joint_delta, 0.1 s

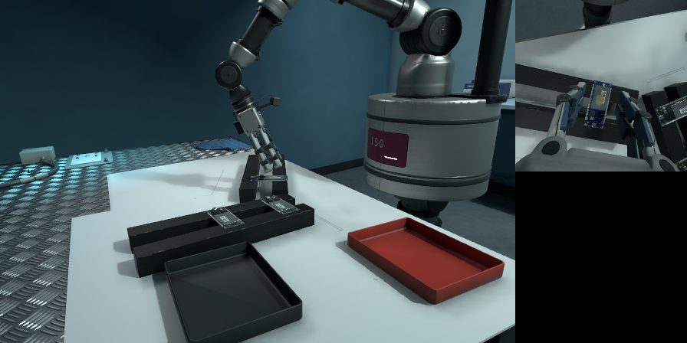R joints 20 58 86 4 60 5, 448 -134 99, -36 19 -91, 47 88 0, 64. Torso joints 135. Camera 854 680 340, -39 -87 -29, -91 42 -4

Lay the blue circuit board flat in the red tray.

R500525490501484499500
